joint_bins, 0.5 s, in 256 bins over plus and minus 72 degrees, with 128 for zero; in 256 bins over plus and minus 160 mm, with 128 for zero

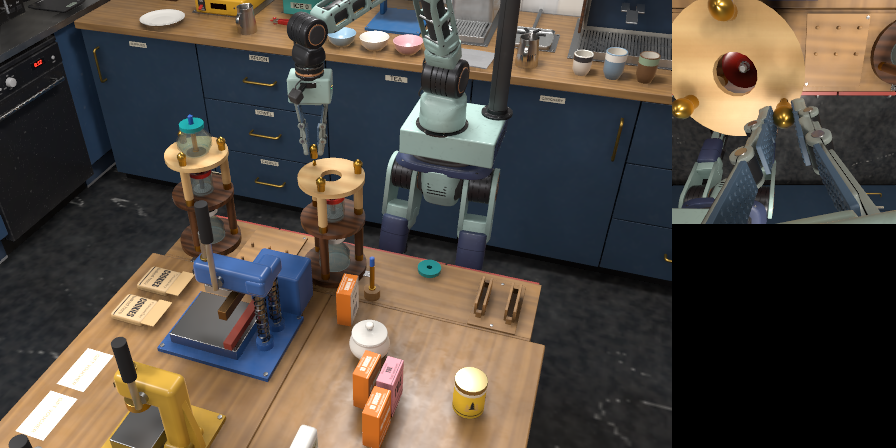R joints 8 19 -21 86 7 76 -46, 482 -199 334, 0 0 -100, 28 -96 0, 20. Torso joints 422. Base. Camera 1775 402 1172, -74 -31 -60, -37 93 -3

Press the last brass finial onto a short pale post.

128 128 128 130 129 126 128 0 128 128 128 128
